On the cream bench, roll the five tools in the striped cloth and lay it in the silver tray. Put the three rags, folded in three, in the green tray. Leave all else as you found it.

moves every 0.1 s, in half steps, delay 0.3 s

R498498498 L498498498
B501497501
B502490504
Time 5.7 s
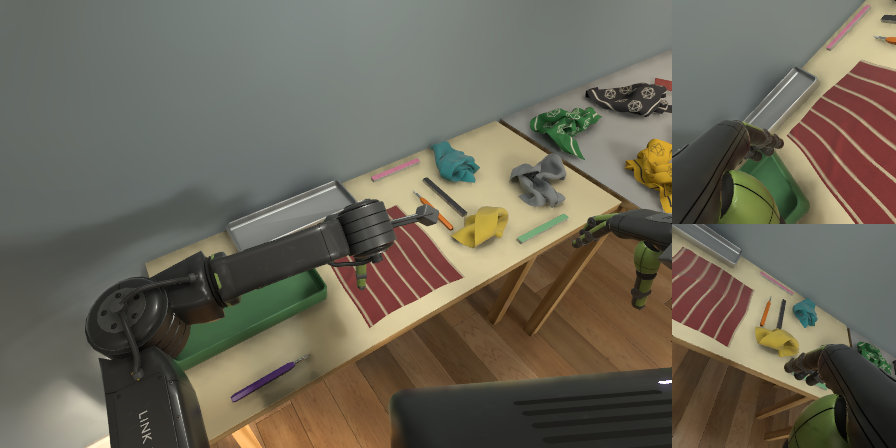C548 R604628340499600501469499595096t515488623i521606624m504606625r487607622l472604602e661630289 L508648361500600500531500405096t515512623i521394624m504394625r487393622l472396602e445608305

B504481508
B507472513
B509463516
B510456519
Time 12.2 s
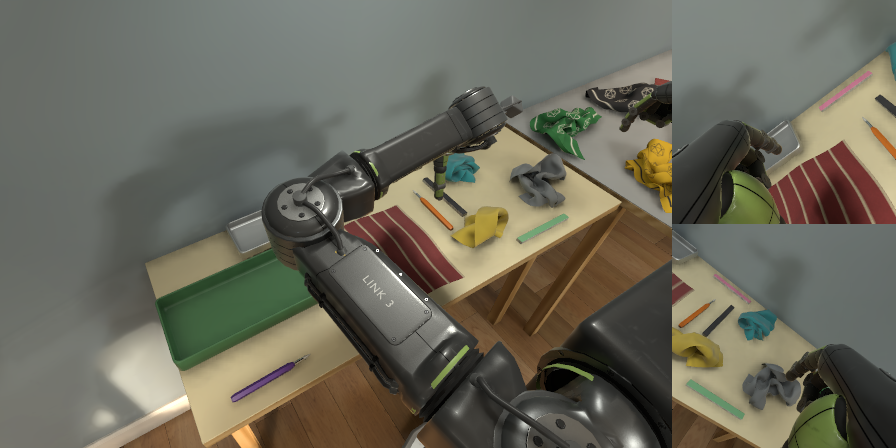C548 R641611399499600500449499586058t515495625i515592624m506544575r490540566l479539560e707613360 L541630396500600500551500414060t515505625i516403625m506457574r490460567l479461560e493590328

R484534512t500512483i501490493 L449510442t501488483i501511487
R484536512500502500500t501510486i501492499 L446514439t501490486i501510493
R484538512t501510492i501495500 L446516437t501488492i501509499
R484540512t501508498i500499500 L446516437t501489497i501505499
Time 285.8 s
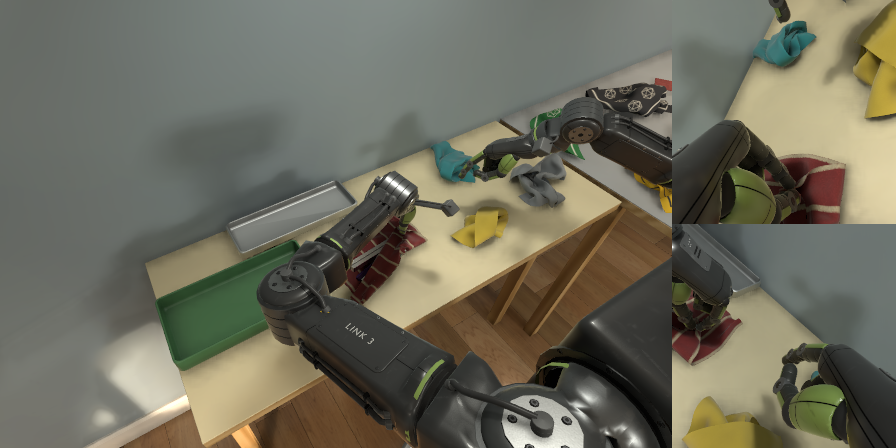C548 R585655417490599490428500570000t533578595i529610621m505540564r490538559l478537555e677632384 L539676406500600501471500404000t515461623i517447624m507455563r490457556l478458551e489620320

L502490494
hold
hold
hold
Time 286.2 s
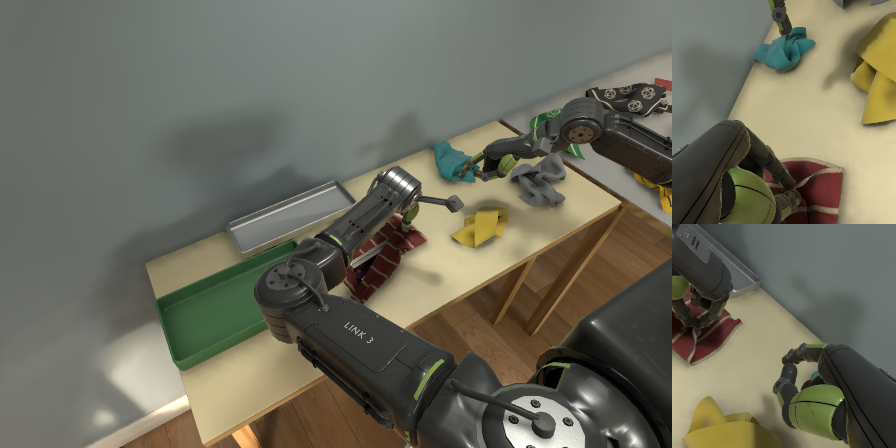C548 R585655417490599490428500570000t533578595i529610621m505540564r490538559l478537555e677632384 L540672405500600500470500404000t515461623i517447624m507455563r490457556l478458551e488619320

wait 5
L502494494502500501500
L507490492504502501500
L510488488506504502500
L514486483508504502500
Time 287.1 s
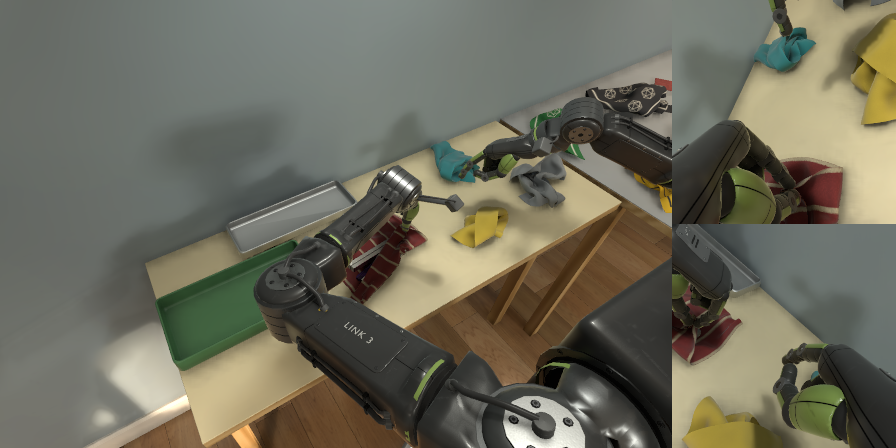C548 R585655417490599490428500570000t533578595i529610621m505540564r490538559l478537555e677632384 L540672405500600500471500404000t515461623i517447624m507455563r490457556l478458551e488618320

L517484478509506505500
L520486475508508507500e493492496
L523490474508508507500
L523494474509508505500
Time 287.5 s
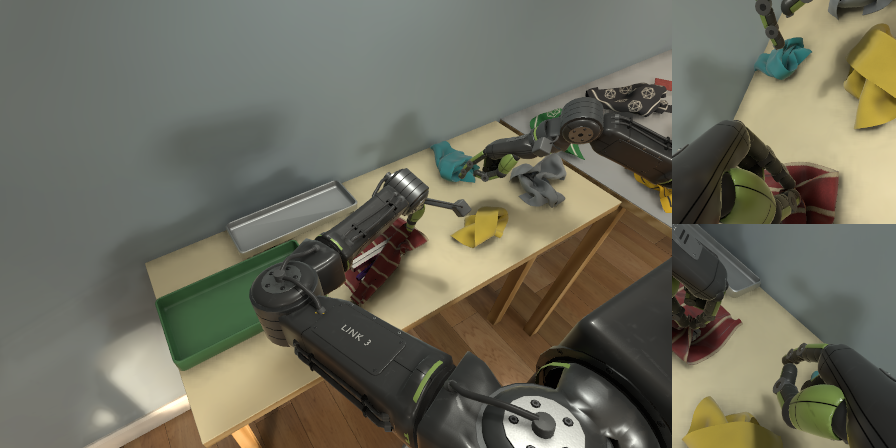C548 R585655417490599490428500570000t533578595i529610621m505540564r490538559l478537555e677632384 L543669402498600504468504405000t515461623i517447624m507455563r490457556l478458551e487618319

L524500472509510505500
L524502470506510506500
L524504470506510506500
L525506472506510506500
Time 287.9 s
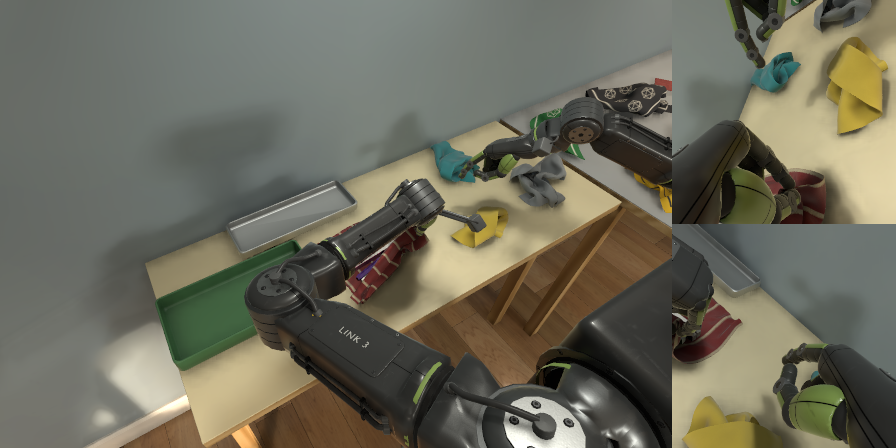C548 R585655417490599490428500570000t533578595i529610621m505540564r490538559l478537555e677632384 L548668397494599512462508408000t516461623i517447624m507455563r490457556l478458551e486618317

L523508474507508504500
L520512475505508504500
L519518474505508506500
L520522477505506504500
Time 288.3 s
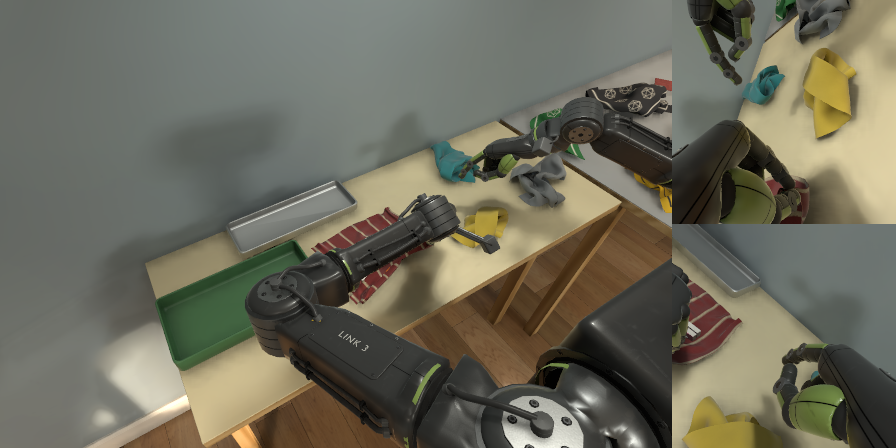C548 R585655417490599490428500570000t533578595i529610621m505540564r490538559l478537555e677632384 L553669392490598517454511412000t516461623i517447624m507455563r490457556l478458551e486620316

L517524480503506503500
L512524483e504510499
L508518488502502501500
L507512492502502501500
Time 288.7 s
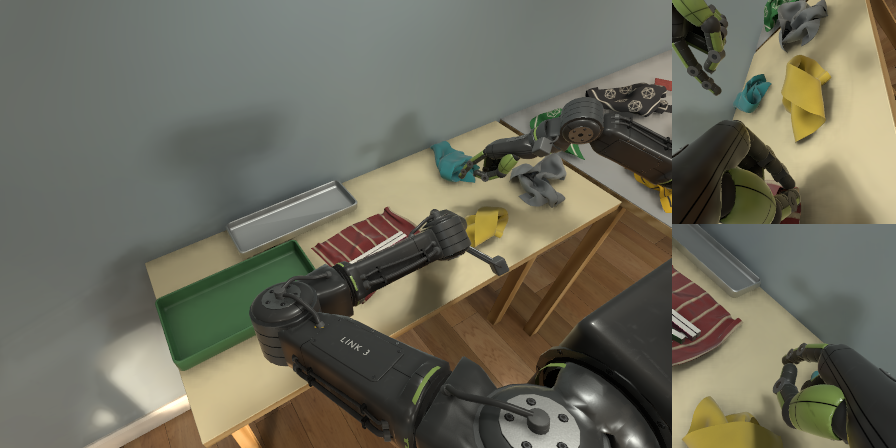C548 R585655417490599490428500570000t533578595i529610621m505540564r490538559l478537555e677632384 L558674387488597521450513414000t516461623i517447624m507455563r490457556l478458551e486624315

hold
L501500496
hold
hold
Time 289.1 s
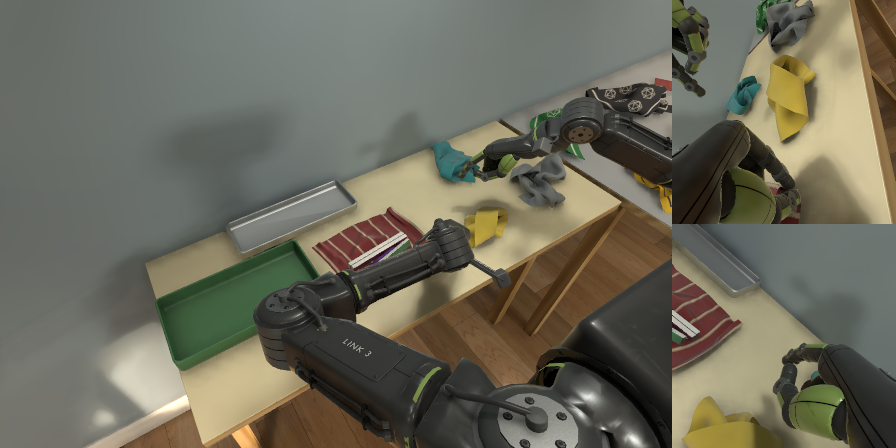C548 R585655417490599490428500570000t533578595i529610621m505540564r490538559l478537555e677632384 L559678385487597522448513416000t516461623i517447624m507455563r490457556l478458551e487627314

hold
hold
hold
hold
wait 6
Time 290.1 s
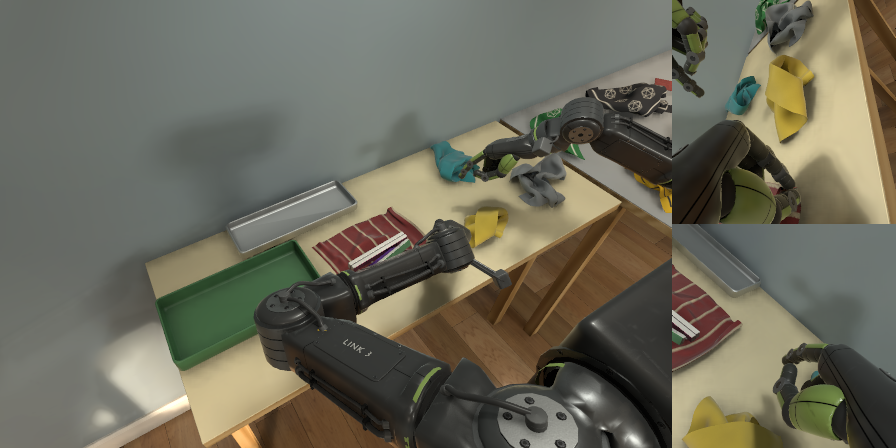C548 R585655417490599490428500570000t533578595i529610621m505540564r490538559l478537555e677632384 L559678385487597522448513416000t516461623i517447624m507455563r490457556l478458551e487627314

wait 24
L502500494501500503500
L506502489
L511502487503502503500
L511504485507500504500
L510506482507500504500
L510506482507500504500
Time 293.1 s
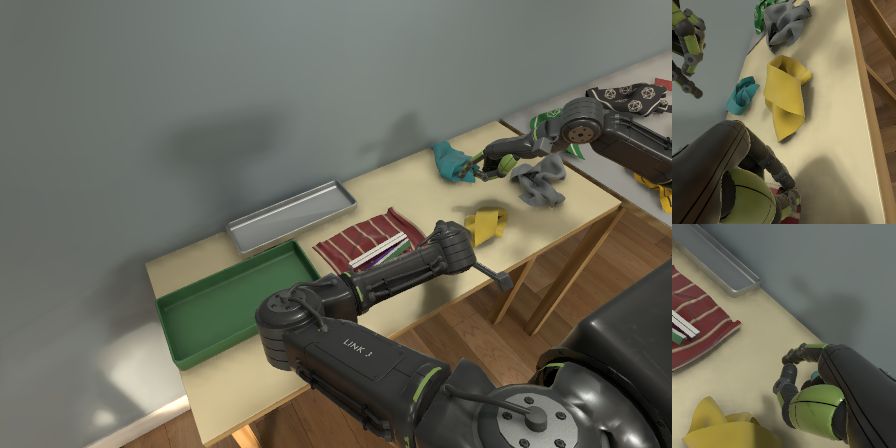C548 R585655417490599490428500570000t533578595i529610621m505540564r490538559l478537555e677632384 L560678385486596523448512416000t516461623i517447624m507455563r490457556l478458551e488627314

L506502487505500504500
L505500491504500501500
L502500494
hold
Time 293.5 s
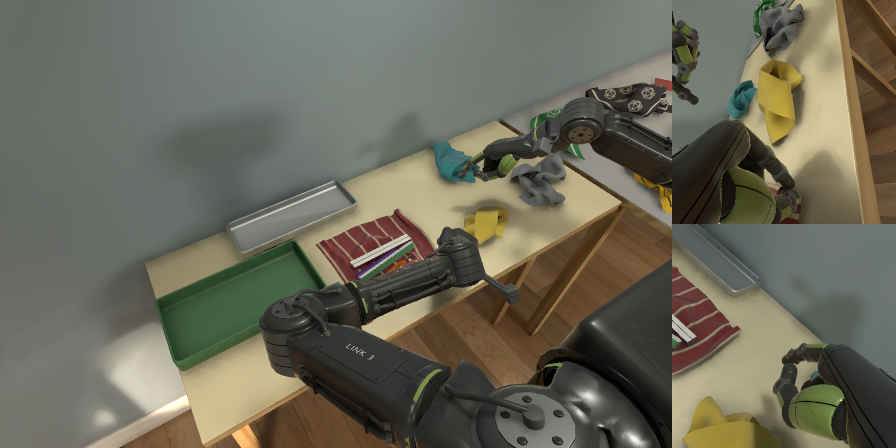C548 R585655417490599490428500570000t533578595i529610621m505540564r490538559l478537555e677632384 L562680382483595528447515417000t516461623i517447624m507455563r490457556l478458551e489631313

hold
hold
Lr500499500
Lt500496499i500503499m500500502r500500502l500501501
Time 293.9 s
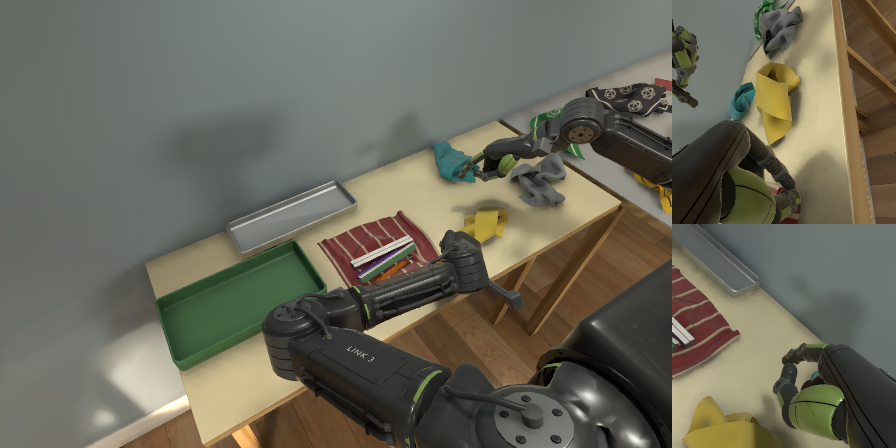C548 R585655417490599490428500570000t533578595i529610621m505540564r490538559l478537555e677632384 L563680381483594529447516417000t516461623i517447624m507455563r490457556l478458551e489632313

Lt499507501i499492501m500503504r501503503l501501503
Lt499514501i498484501m499501509r500502505l500501505
Lt500516501i499483501m499501505r500501504l501501504
Lt500510500m500500503r500500503
Li500496500m500500502r500500502l500500502
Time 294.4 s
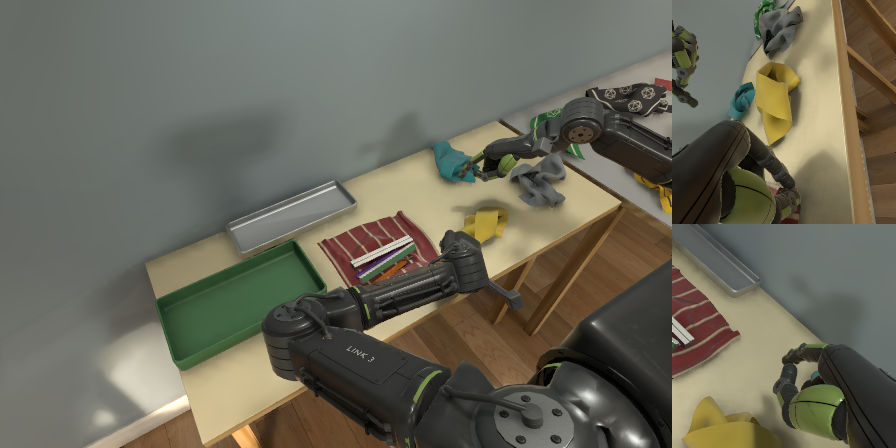C548 R585655417490599490428500570000t533578595i529610621m505540564r490538559l478537555e677632384 L563680381483594529447516417000t516461624i517447624m507455564r490457557l478459551e489632313

Lr500500502l500500502
Lm500500502r500500502
Lm500500502r500500502l500500502
Lm500500502r500500502
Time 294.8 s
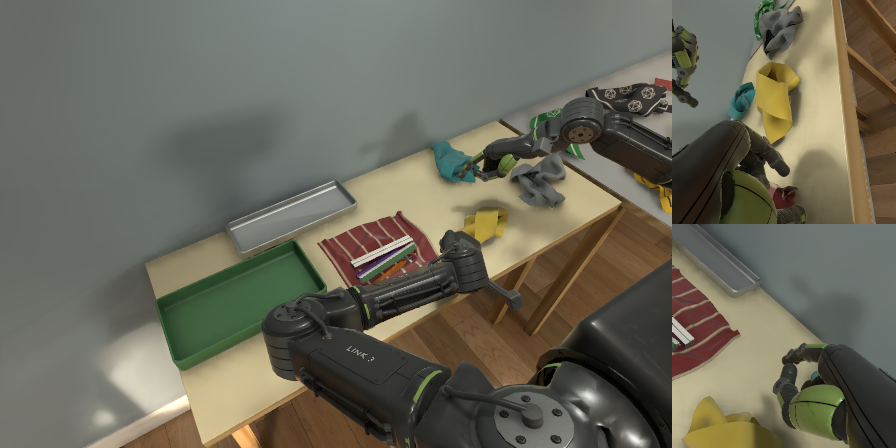C548 R585655417490599490428500570000t533578595i529610621m505540564r490538559l478537555e677632384 L563680381483594529447516417018t515476624i515429625m506457571r490459562l478460557e489632313

Lr500500502
Ll501501501
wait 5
R497498495 L501490496498500499500
R496500492500498500500 L502482494495500496500
R492500491 L500474492491500495500
R489500488500498500500 L499468491489500494500
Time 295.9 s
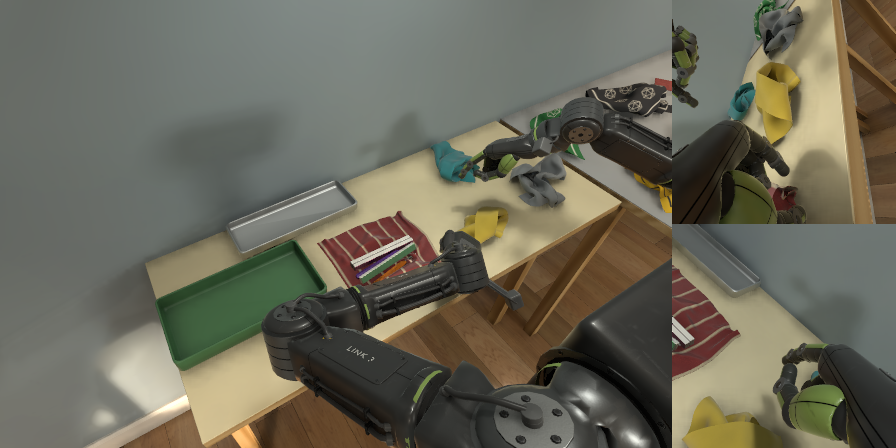C548 R585655417490599490428500570000t533578595i529610621m505540564r490538559l478537555e677632384 L563680381483594529447516417019t515477624i515429625m506457574r490460566l479461560e489632313

R486502485500496500500 L490460491490500493500
R486504485500496500500 L476458488489502494500
R484502484500496500500 L463458484491504495500e464452480
R485502483499494502500 L452458479493504496500
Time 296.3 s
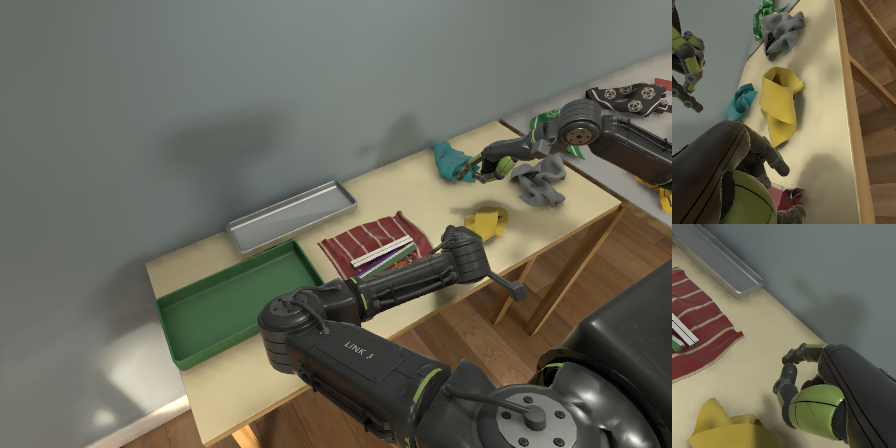C548 R584655415490599490427500569000t533578595i529610621m505540564r490538559l478537555e676632384 L563675379486596523447513416019t515477624i515429625m506457574r490460566l479461560e488628314

R485504483 L443462476492506498500
R485504483500496500500 L439466474492506498500
R484502484500496500500 L439474474493506496500
R484504484500496500500 L441482475493506496500
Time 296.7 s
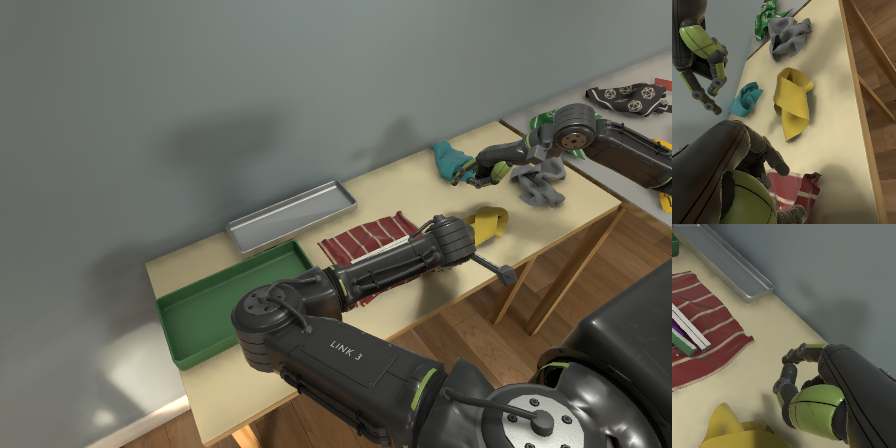C548 R581656412490599489425500566000t533578595i529610621m505540564r490538559l478537555e674634384 L556667376490598517446509416019t515477624i515429625m506457574r490460566l479461560e481619310

R485504483498494499500 L443486476492504498500
R486504483 L445490476492504498500
R486504485499496502500 L446492477493506496500
R486504485499496502500 L445492476493506496500
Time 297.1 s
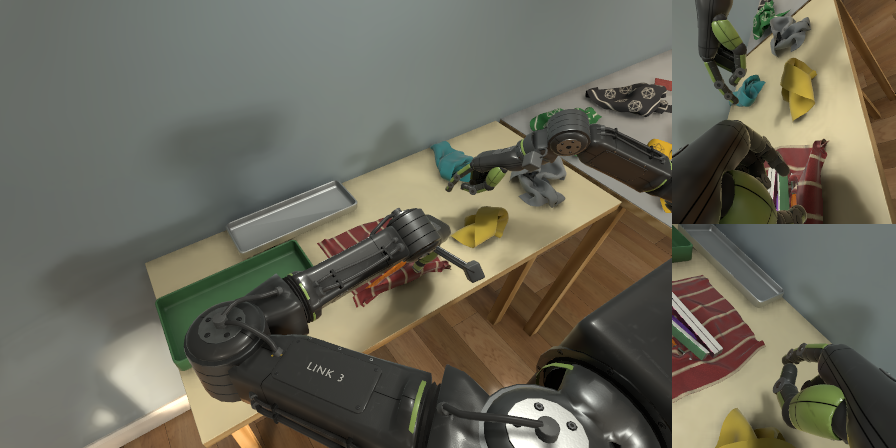C548 R577658409490599489423500564000t533578595i529610621m505540564r490538559l478537555e672636385 L543661371493599512442506419019t515477624i515429625m506457574r490460566l479461560e472611298

R485504483500496500500 L445492476494504498500
R485502483500494500500 L443494476494504498500
R486502485 L441496475493506496500
R486504485499496502500 L443494476493506496500e492486458
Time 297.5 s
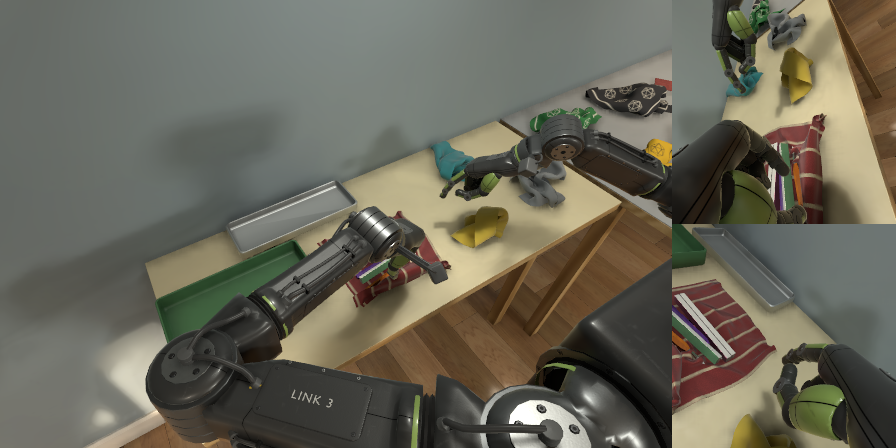C548 R574659406490599487421500561000t533578595i529610621m505540564r490538559l478537555e669637385 L532660366496600508439504421019t515477624i515429625m506457574r490460566l479461560e468607286

R488504486499496502500 L450496480494504498500e496490467
R491502489500496500500 L459496483496504499500e498496474
R494500492 L469498486496504499500e498496480
R495500494 L478498489
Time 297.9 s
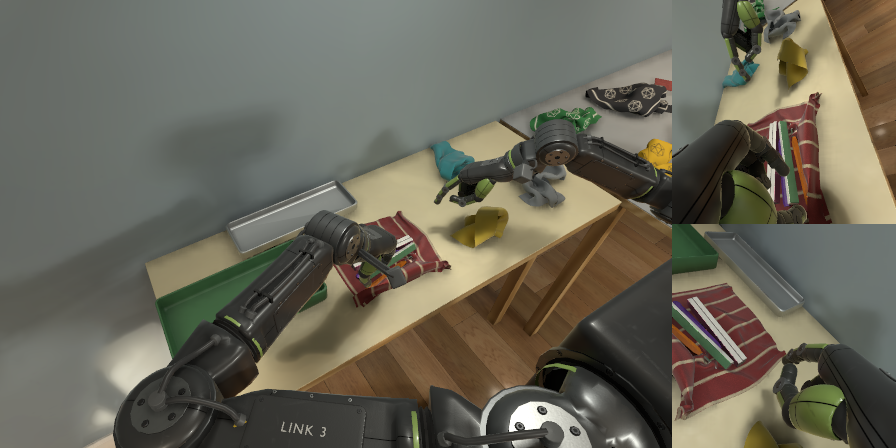C548 R570660403490599487418500558000t533578595i529610621m505540564r490538559l478537555e666639385 L518659360499600503436501423019t515477624i515429625m506457574r490460566l479461560e466604276

L490498493
R501498498
hold
hold
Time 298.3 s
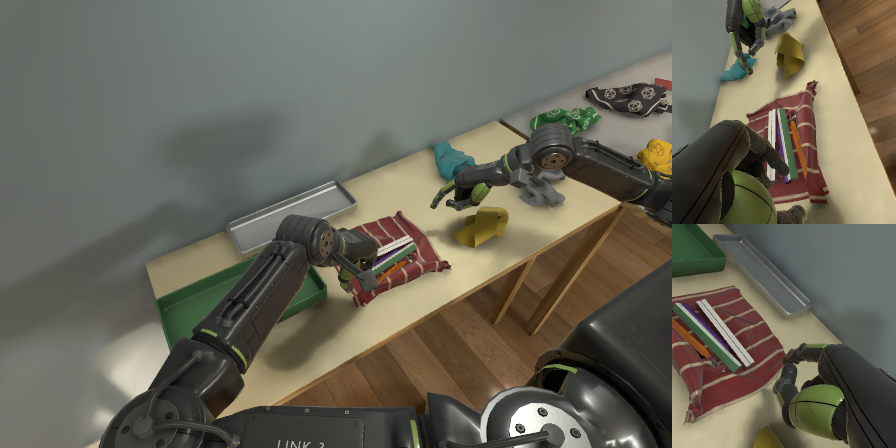C548 R569661401490599486417500556000t533578595i529610621m505540564r490538559l478537555e665640385 L511658357499600501434500425019t515477624i515429625m506457574r490460566l479461560e465603271

hold
hold
R503498499 L504498501
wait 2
R503498499
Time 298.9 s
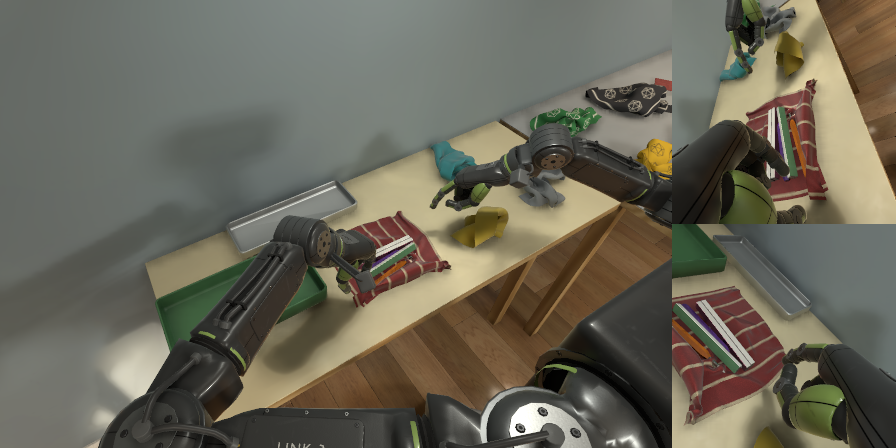C548 R568661401490599486417500556000t533578595i529610621m505540564r490538559l478537555e665640385 L510658357499600501434500425019t515477624i515429625m506457574r490460566l479461560e465603271

hold
L501500498
L501506498497500501500
L499512497492500504500
L497520497489500507500
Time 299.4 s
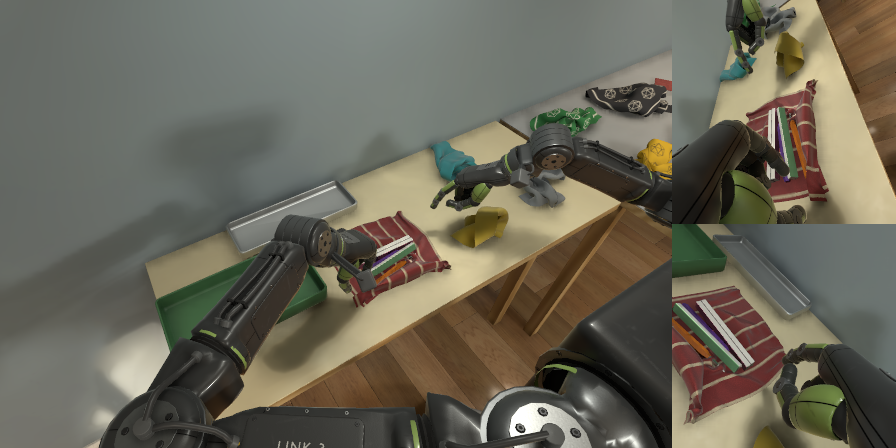C548 R569661401490599486417500556000t533578595i529610621m505540564r490538559l478537555e665640385 L510658357499600501434500425019t515477624i515429625m506457574r490460566l479461560e465603271

L497528497488500511500
L497536495488500511500
L497542495489502509500
L497546495491500508500
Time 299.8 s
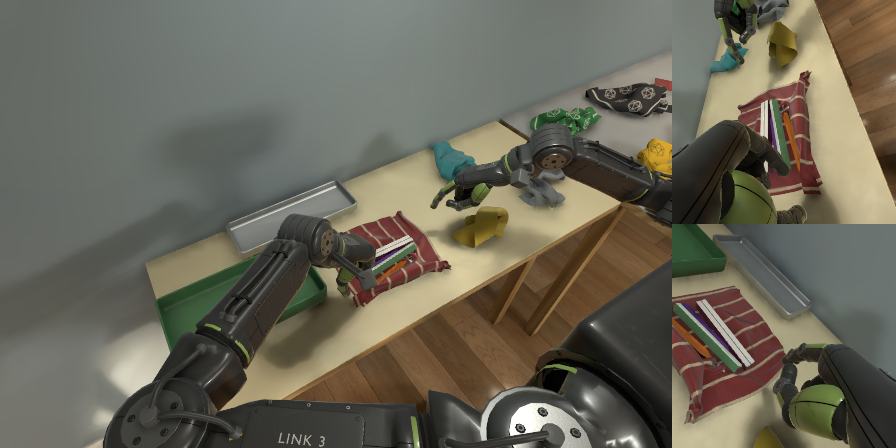C548 R569661401490599486417500556000t533578595i529610621m505540564r490538559l478537555e665640385 L509662357496600495434493425019t515477624i515429625m506457574r490460566l479461560e465604273

L501546498
L501540498499500502500
L501532498
L501524498
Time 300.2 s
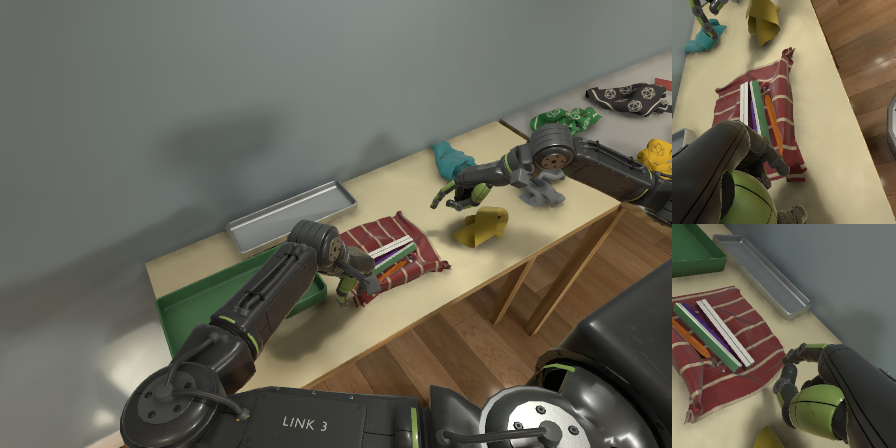C548 R569661401490599486417500556000t533578595i529610621m505540564r490538559l478537555e665640385 L509671356490599487435484426019t515477624i515429625m506457574r490460566l479461560e466606278

L501514498
L503506499
hold
L501498498
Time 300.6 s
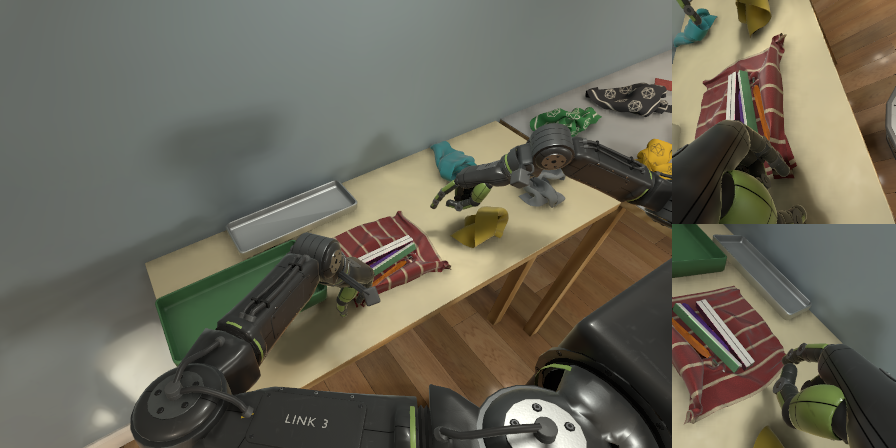C548 R569661401490599486417500556000t533578595i529610621m505540564r490538559l478537555e665640385 L509679356489599487435483426019t515477624i515429625m506457574r490460566l479461560e467610279

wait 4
L501500498
L501502498
L501502498
L501502498
